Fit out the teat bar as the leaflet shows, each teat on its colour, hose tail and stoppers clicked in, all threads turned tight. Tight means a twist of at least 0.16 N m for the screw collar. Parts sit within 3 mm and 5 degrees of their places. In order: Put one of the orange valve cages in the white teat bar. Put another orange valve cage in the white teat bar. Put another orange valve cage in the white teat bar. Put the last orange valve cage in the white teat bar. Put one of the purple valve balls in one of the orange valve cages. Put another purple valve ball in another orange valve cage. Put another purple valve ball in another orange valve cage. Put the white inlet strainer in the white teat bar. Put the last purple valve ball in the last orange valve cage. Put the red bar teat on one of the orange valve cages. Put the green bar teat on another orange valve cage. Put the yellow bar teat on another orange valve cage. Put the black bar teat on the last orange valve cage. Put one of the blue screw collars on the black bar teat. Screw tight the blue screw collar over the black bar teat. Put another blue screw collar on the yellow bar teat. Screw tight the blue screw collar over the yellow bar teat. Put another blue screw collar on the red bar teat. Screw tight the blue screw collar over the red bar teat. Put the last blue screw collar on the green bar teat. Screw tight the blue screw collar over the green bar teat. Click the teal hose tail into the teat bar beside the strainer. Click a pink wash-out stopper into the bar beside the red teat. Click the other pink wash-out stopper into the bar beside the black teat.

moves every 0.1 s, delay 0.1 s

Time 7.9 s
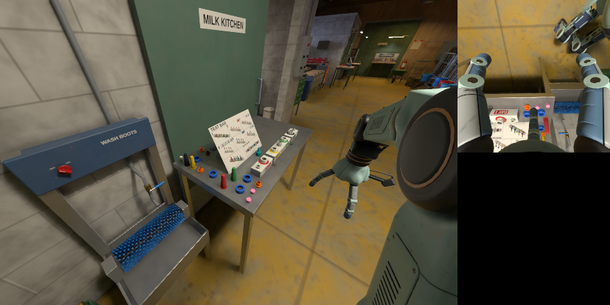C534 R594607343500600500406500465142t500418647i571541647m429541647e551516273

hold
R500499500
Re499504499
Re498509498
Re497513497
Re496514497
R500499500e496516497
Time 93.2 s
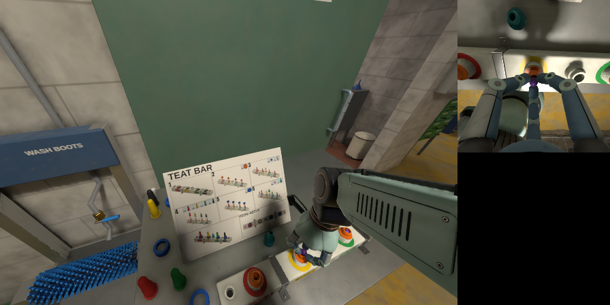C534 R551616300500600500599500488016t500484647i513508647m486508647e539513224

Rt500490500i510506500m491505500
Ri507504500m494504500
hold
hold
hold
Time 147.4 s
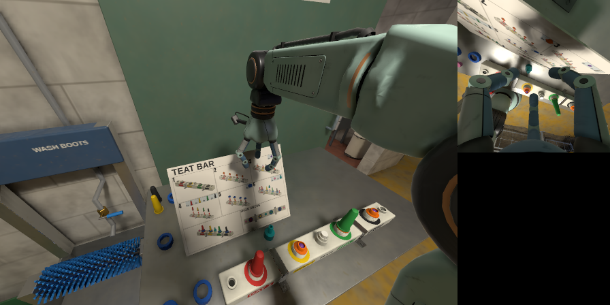C534 R511571346501600500595499531057t500464646i532518647m468518647e541514265

R447492505500503501500
R446492506500503501500
R447493508500502501500
R448494509500502501500
R448495510500503501500
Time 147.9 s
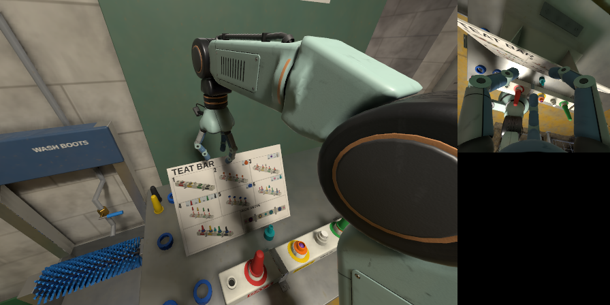C534 R485566348501600500596499527057t500464646i532518647m468518647e530521279

R446496510500503501500
R445499511500503501500
R446502510502502502500
R448506509505502505500
R448511507507502507500
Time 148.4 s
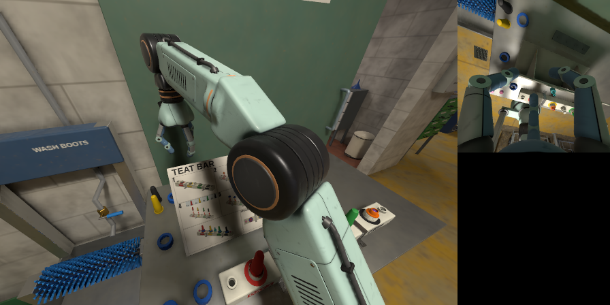C534 R456566353499600502598500522057t500464646i532518647m468518647e509537293

R450517505507502508500
R454525501505501507500
R460533498
R468541496499500500500
R474546494496500497500
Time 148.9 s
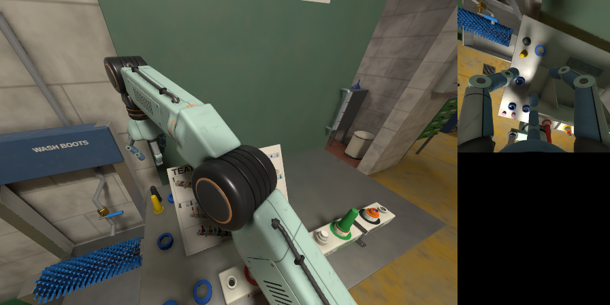C534 R429581354491599509598507520057t500464646i532518647m468518647e498546294

R481550494495500495500
R486552494494499494500
R491549495495499495500
R495542497497500497500
R499532498
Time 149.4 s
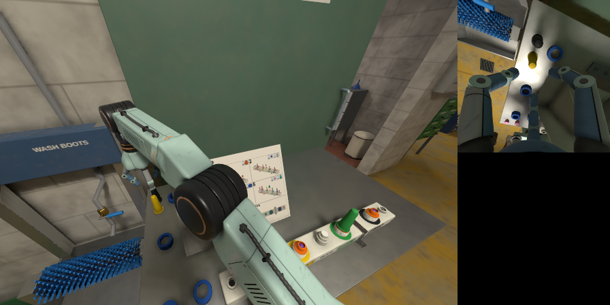C534 R423605350499600500598500520057t500464646i532518647m468518647e491556296

R500521499
R500511500500500500500
R500504500
hold
hold
